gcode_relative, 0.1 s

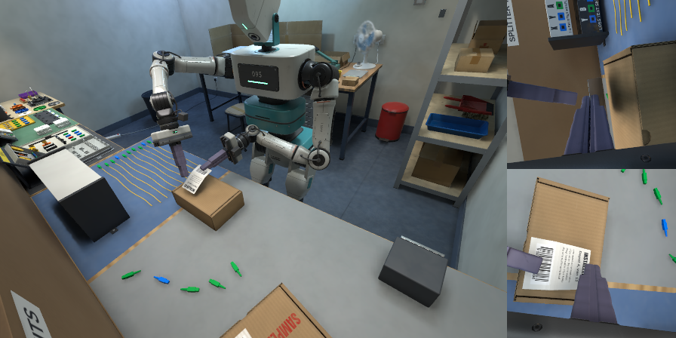R 571 -41 163, 22 34 -91, 97 -3 23, 0. L 487 -35 133, 97 -20 -17, -17 1 -98, 0. Base. Camera 900 610 660, -58 -54 -60, -62 78 -11

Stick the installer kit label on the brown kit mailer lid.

T1 G91 G1 X1.6 Y-0.2 Z-18.6 A0.0 B-0.3 C0.2 S0.0
T2 G91 G1 X1.6 Y0.0 Z-6.2 A0.0 B0.0 C-0.2 S0.1
